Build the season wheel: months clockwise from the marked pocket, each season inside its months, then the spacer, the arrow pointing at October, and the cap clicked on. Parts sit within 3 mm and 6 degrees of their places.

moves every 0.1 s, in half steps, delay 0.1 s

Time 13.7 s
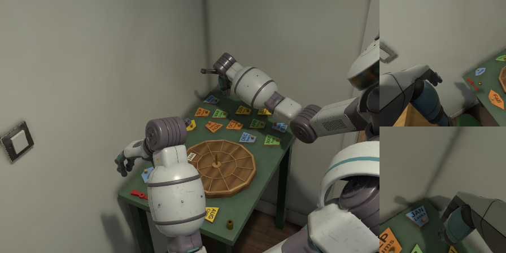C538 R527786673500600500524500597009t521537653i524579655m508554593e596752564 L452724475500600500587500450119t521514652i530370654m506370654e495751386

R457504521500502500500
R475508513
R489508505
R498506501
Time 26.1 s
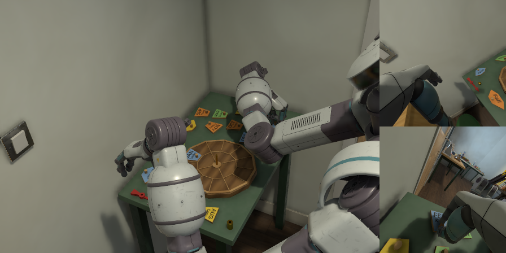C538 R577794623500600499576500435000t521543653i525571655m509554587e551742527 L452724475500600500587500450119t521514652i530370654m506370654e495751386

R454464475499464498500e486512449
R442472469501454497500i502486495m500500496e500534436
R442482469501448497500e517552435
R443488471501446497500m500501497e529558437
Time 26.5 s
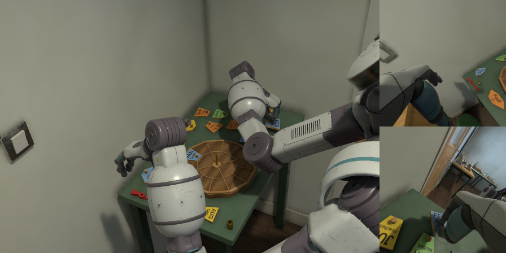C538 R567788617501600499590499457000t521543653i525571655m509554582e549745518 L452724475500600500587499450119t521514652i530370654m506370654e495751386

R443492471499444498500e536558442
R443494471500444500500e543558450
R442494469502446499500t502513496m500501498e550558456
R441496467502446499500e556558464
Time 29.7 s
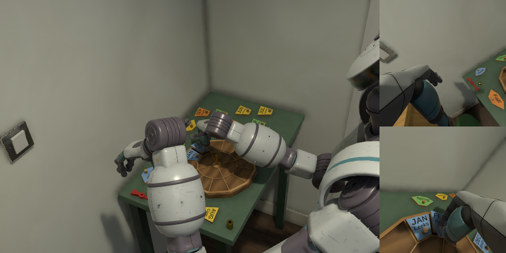C538 R497789581493599511480488597000t522543653i524571655m509556578e610782526 L452724475500600500587499450119t521514652i530370654m506370654e495751386

R501506497
R502504495
R502500495497500497500e501496513
R501500497493500494500t502510497i501489496e495490524
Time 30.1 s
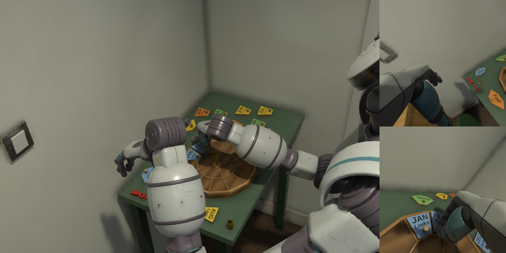C538 R498790581493599511480487597000t522543653i524571655m509556578e611782525 L452724475500600500587500450119t521514652i530370654m506370654e495751386

R499502503491500495500t501503499i501496499
R498506505491500495500t500499500i501500500
R497504503494500496500i500501500
hold
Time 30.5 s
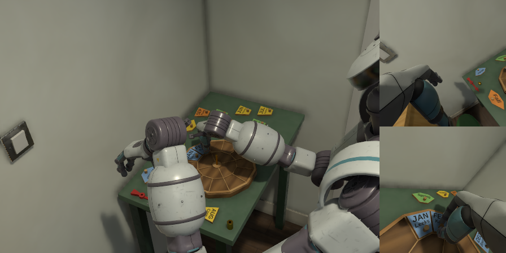C538 R498791581497600506480494598002t521541653i525572655m509556578e610781528 L452724475500600500587500450119t521514652i530370654m506370654e495751386

Rt500499500i499501500
Rt500497500i499503500
Rt500494500i499508499m500498503
Rm500499505
Rt500498500i499504500m500497507
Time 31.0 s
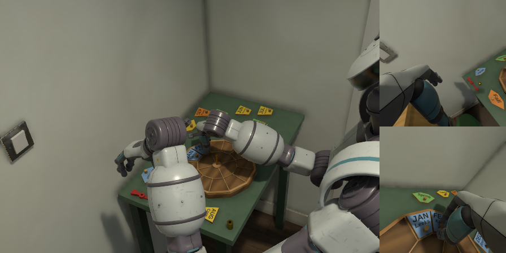C538 R498791581497600505480494598006t521539653i524574655m509556578e609780528 L452724475500600500587500450119t521514652i530370654m506370654e495751386

Rt500501500i500501500m500500509
R501488502
R502474505500498500500m500501503
R508462523498492501500m500500503
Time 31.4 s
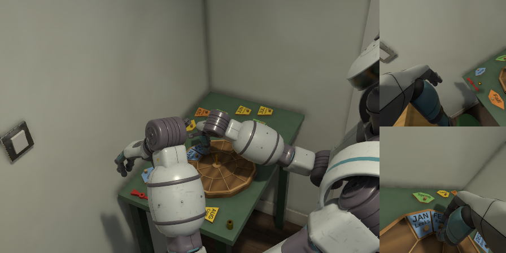C538 R498790581498600505480494598010t521536653i523580655m509554589e609780528 L452724475500600500587500450119t521514652i530370654m506370654e495751386

R516462545497484499500m500500503
R525472576499472498500e538480564
R533488599499464498500e558474577
R538500610497460499500e567472577
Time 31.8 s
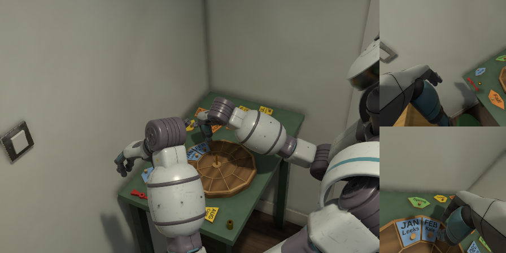C538 R500783590498600504468495595010t521537653i523580654m509554592e612777537 L452724475500600500587500450119t521514652i530370654m506370654e495751386

R537500613497458499500
R538502610497458499500
R536500611498458501500
R536504611498458501500
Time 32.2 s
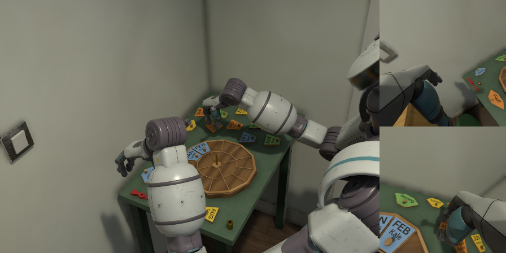C538 R508783613499600502442498581010t521537653i523580654m509554592e624770553 L452724475500600500587500450119t521514652i530370654m506370654e495751386

R539506612497458499500
R538512610497458499500
R535518607500460500500
R528526586500470500500
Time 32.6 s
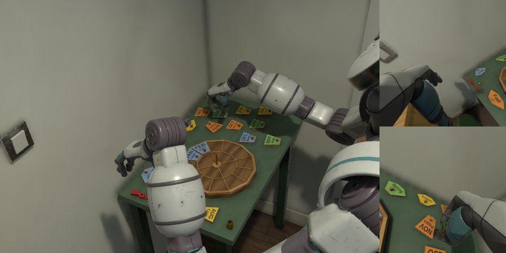C538 R515783633500600500422500563010t521537653i523580654m509554592e633760567 L452724475500600500587500450119t521514652i530370654m506370654e495751386

R521532561500482500500
R512530532
R506522513
R501510502
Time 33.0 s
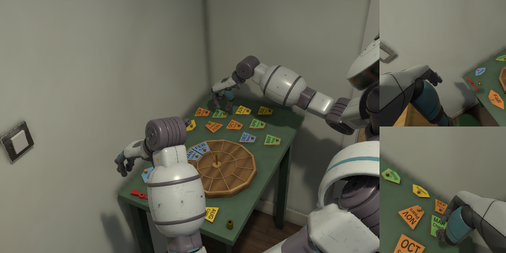C538 R521789650500600500412500547010t521537653i523580654m509554592e633754572 L452724475500600500587500450119t521514652i530370654m506370654e495751386

R500504500500500500500
hold
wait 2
R504512500
R509522500t500501500
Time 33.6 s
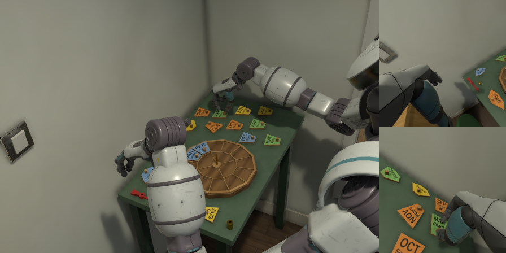C538 R521791650500600500412500547010t521537653i523580654m509554592e633754572 L452724475500600500587500450119t521514652i530370654m506370654e495751386

R507528501499500498500t500504500i500497500
R503522501
R500514500t500504500i500496500
R500508500t500503500i500496500
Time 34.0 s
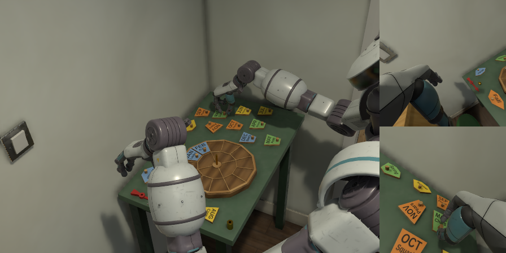C538 R522795650501600500412501547006t521540653i523578655m509554592e634755571 L452724475500600500587500450119t521514652i530370654m506370654e495751386

R500504500t500501500
Rt500498500i501496500
Ri501495500
hold
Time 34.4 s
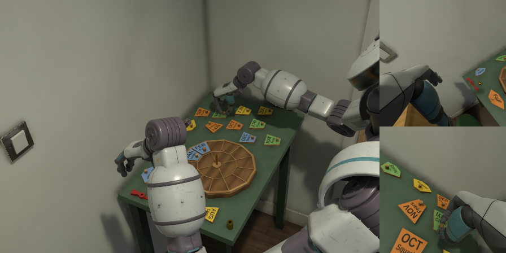C538 R522796650501600500412501547004t521540653i524575655m509554592e634755571 L452724475500600500587500450119t521514652i530370654m506370654e495751386

Ri500495500
R500502500i500498500
R502500499t501506499i501495498m500500499
Rt501512497i502491496m500500496
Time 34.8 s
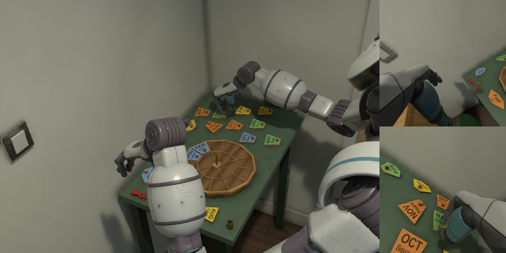C538 R522796650501600500412501547003t521538653i524570655m509554592e634755571 L452724475500600500587499450119t521514652i530370654m506370654e495751386

R500500500t501515496i502487495
Rt501513496m500500496
Rm500500496
Rm500500496
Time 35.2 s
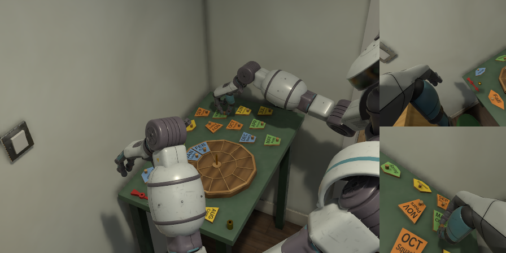C538 R523796650501600500412501547000t521541653i524570654m509554589e634755571 L452724475500600500587500450119t521514652i530370654m506370654e495751386

Rt501508498i501492497m500500496
R500498500t501504499i501495499m500500496
R499486498m500500496
R498472490500504500500m500501497
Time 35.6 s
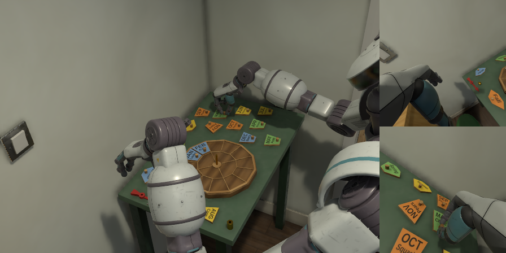C538 R522796650501600500412501547001t521541653i524570655m509554583e634755571 L452724475500600500587500450119t521514652i530370654m506370654e495751386

R493460466501516502500
R490456439502530504500
R485464417502544504500t501506499i501494498
R483476407502552504500t501507498i501492497m500501499
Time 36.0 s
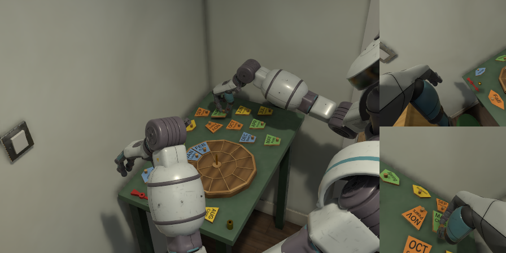C538 R521789643499600500417499556001t521541653i525570655m509555580e636758569 L452724475500600500587499450119t521514652i530370654m506370654e495751386

R481488403503554503500t501509498i501491497
R479492404503556503500t502510497i502490496
R479496404503556503500t502512497i502489496
R480498402503556503500t502513496i502488495
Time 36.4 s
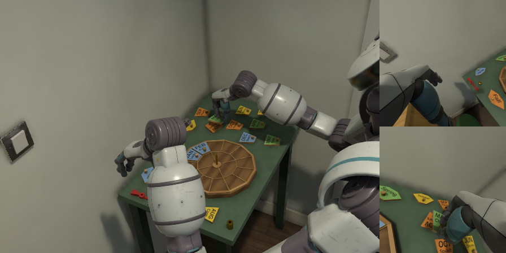C538 R517785624497600503445496584001t521541653i525570655m509556579e632769555 L452724475500600500587499450119t521514652i530370654m506370654e495751386

R480500402505556502500i501488496
R477502401506556499500
R477502401505554498500
R478502402504550498500
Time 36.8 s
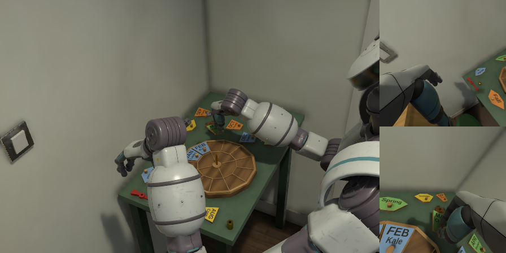C538 R513785603495600508483492598001t521542652i524570655m509556579e620778538 L452724475500600500587499450119t521514652i530370654m506370654e495751386

R481504419504538498500
R484506439503522497500
R490508463
R496508482499502498500t502509497i502489496
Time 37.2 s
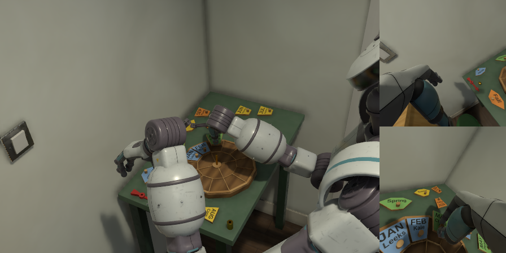C538 R509785586498599512510489599001t521542652i524570655m509556579e609781525 L452724475500600500587499450119t521514652i530370654m506370654e495751386

R499506494t502505499i501493498m500500499
Rt502504499i501495498
Rm500500501
hold
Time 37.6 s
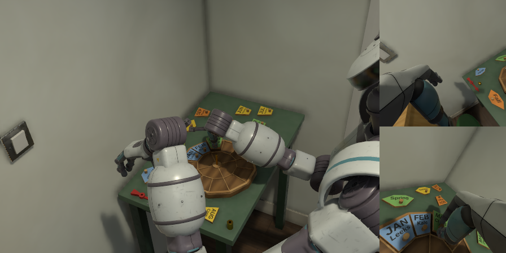C538 R509786584499599511511489599002t521541653i524570655m509556578e608782523 L452724475500600500587500450119t521514652i530370654m506370654e495751386

hold
R501508502502502499500
R501514502505504498500
R501516502
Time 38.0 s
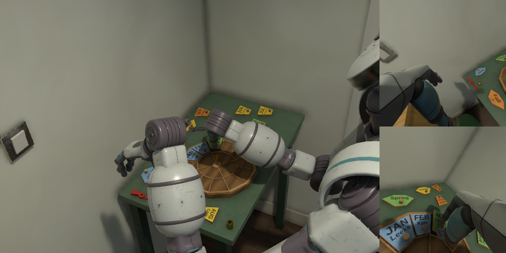C538 R509787584499599512512488599002t522541653i525570654m509556580e608782523 L452724475500600500587500450119t521514652i530370654m506370654e495751386

R500512500
R501508497
R502504495497500499500
R500502496496500500500
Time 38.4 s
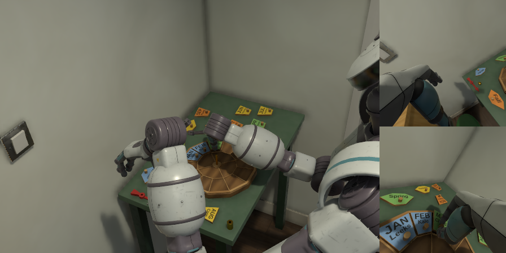C538 R509790584500599514513486598002t522541653i525570654m509556580e608782523 L452724475500600500587500450119t521514652i530370654m506370654e495751386

R499502498491500500500t500504499i500496499e495496504
R498504501489500500500t500501500i500499500
R499506503489500500500t500499500i501500500
Ri500500499
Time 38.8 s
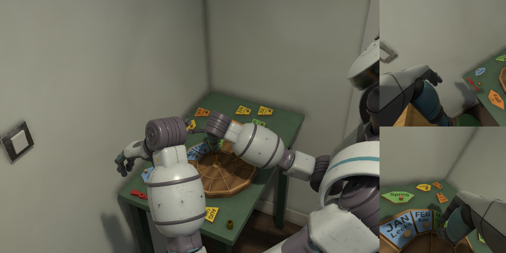C538 R509790583500600508513492599002t522541653i524571655m509556580e607782523 L452724475500600500587500450119t521514652i530370654m506370654e495751386

Rt501499500i500500499
Rt500498500i499501500
Rt500497500i499503500
Rt500497500i500504500
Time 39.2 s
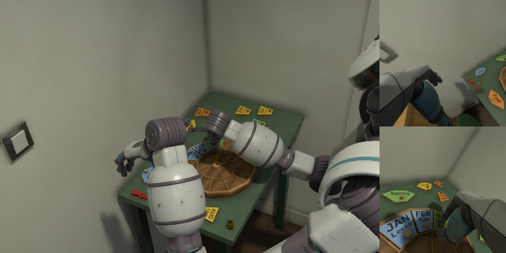C538 R509791584500600506513494599004t522539653i524572654m509556580e607782523 L452724475500600500587500450119t521514652i530370654m506370654e495751386

Rt500499500
Ri500504500m500500502
R501490502m500497505
R504476505500498500500m500499505
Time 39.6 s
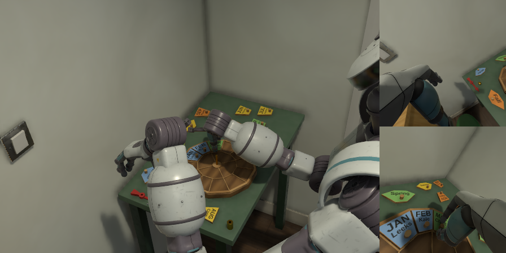C538 R509790584500600506513494599009t522537653i524577654m509556580e607782523 L452724475500600500587500450119t521514652i530370654m506370654e495751386

R521460517500488500500i499501501m500497506
R541454532497474499500m500498505
R564464550497462499500t500499500m500499505
R581478563497452499500e611496562
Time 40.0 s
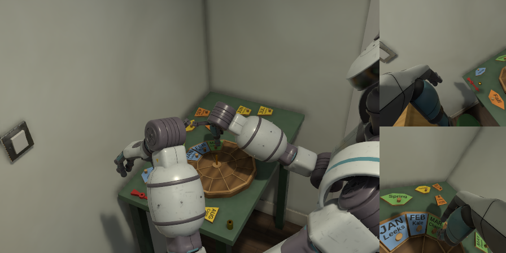C538 R512784586500600506507494600008t522537653i523579655m509553587e611781527 L452724475500600500587499450119t521514652i530370654m506370654e495751386

R587492568497446499500e633490563
R587496568496444500500m500501502e636482560
R587500568496444500500
R587504568497444499500
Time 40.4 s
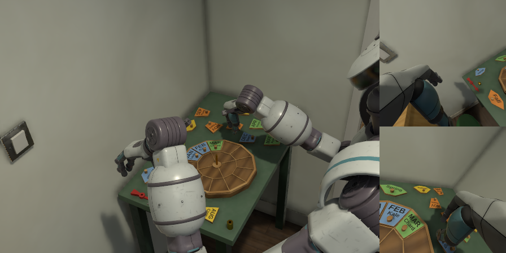C538 R530780600500600503467497594009t522536653i523579655m509553591e636779540 L452724475500600500587500450119t521514652i530370654m506370654e495751386

R587506568498444501500m499501501
R587510568498444501500
R586518569497444499500
R583526568497446499500
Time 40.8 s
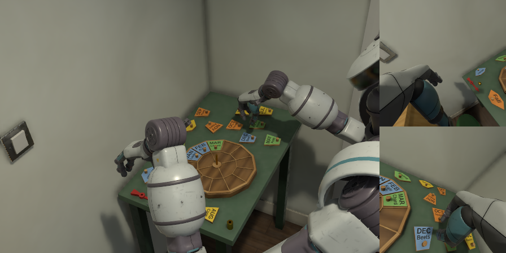C538 R548781614500600502432499573010t522536653i523579655m508554592e662770550 L452724475500600500587500450119t521514652i530370654m506370654e495751386

R566534554496458502500
R545538537498476501500
R523534518498490501500
R510526507
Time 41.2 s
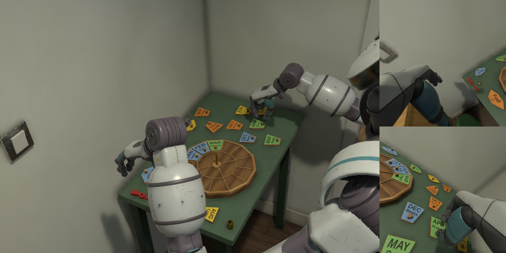C538 R562787625500600500413500550010t522536653i523579655m508554593e678761556 L452724475500600500587500450119t521514652i530370654m506370654e495751386

R503514501500500500500
hold
hold
hold
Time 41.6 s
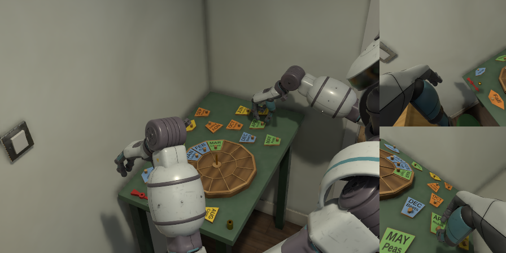C538 R563791626500600500412500548010t522536653i523579655m508554593e679761555 L452724475500600500587500450119t521514652i530370654m506370654e495751386

hold
R498512501
R498522501501500497500i501497500
R500526500t500503501i501494500
R500520500i501494500
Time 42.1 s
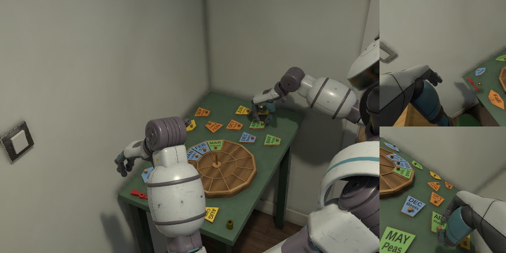C538 R563793626501600500413501549010t522536653i523579655m508554593e679761554 L452724475500600500587500450119t521514652i530370654m506370654e495751386

R500514500t500504500i501494499
R500506500t499506500i500494500
R500504500i500495500
Rt500502499i500498499
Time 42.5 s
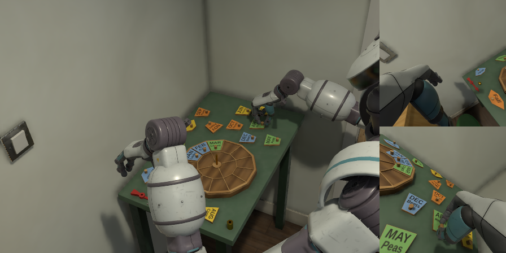C538 R563796626501600500413501548002t522540654i524572655m508554593e679762554 L452724475500600500587500450119t521514652i530370654m506370654e495751386

Rt501507497i501493497m500500498
Rt502513496i502488495m501499496
R500502500t502514496i502487495
R499488498t501515496i502487496m500500496e496502500
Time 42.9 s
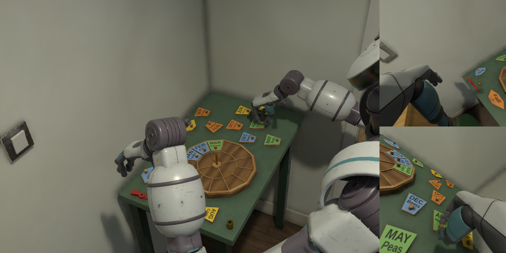C538 R563796626501600501413500549001t521541653i524570655m508554591e679762553 L452724475500600500587500450119t521514652i530370654m506370654e495751386

R495472494500504500500m500500496
R482460480501520502500t502514496m500500496
R468458464501538502500t503513496i503486495m500500496
R458466455501550502500
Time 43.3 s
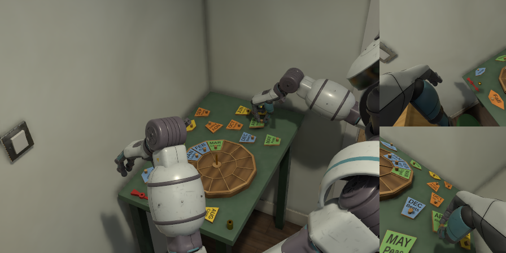C538 R562791625500600501416500554000t520543653i524570655m509554585e677763553 L452724475500600500587500450119t521514652i530370654m506370654e495751386

R455476454502554504500i502486495m500500496
R455486452503556503500
R456490452503558503500
R454492451503558503500m500501498
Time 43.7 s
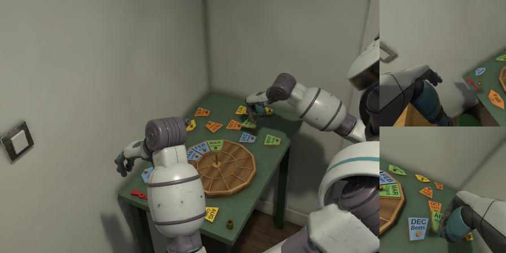C538 R553786615498600502441498581000t520542653i525570655m509554581e664773544 L452724475500600500587499450119t521514652i530370654m506370654e495751386

R454494451504556500500
R453496449504556500500
R453498449504556500500
R451500450504556500500
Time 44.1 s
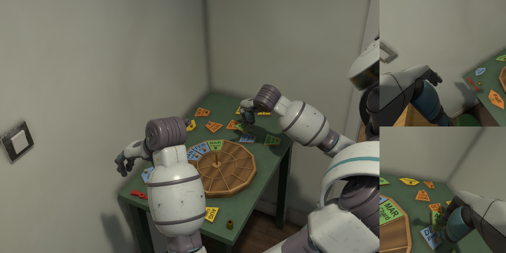C538 R544785605497600505479494598000t520542653i524570655m509555579e645782533 L452724475500600500587500450119t521514652i530370654m506370654e495751386

R452500451504558498500
R452502451504558498500
R451502450505556498500e395498461
R454500451505552498500e398494458
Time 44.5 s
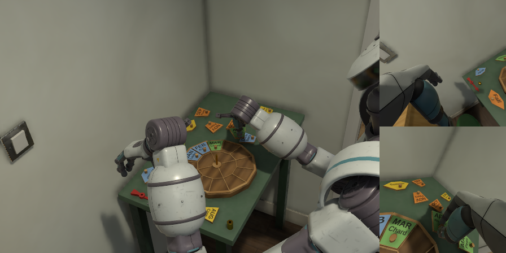C538 R534785595499600508521492597000t520542653i524570655m509555579e622785522 L452724475500600500587500450119t521514652i530370654m506370654e495751386

R456500456503548497500e386492426
R459502457503540497500e387488404
R458504455503530497500t504513496m500501500e405484409
R468506464501518497500e440488439
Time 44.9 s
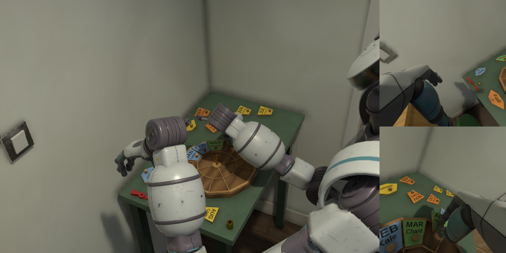C538 R525785586503599511553489584000t520542653i524570655m509555579e600784508 L452724475500600500587500450119t521514652i530370654m506370654e495751386

R481508478
R492508493501502497500
hold
R500500500500500500500
